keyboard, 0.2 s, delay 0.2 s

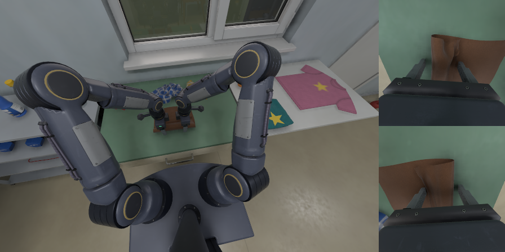R -33 655 386, -5 100 -1, 18 0 -98, 79. L -149 653 366, 5 100 0, -17 0 99, 79. Base. Head -10 60. Camera 1432, 0 87 49, 100 0 0

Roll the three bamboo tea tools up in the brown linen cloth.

R> r1 x6 L> x6
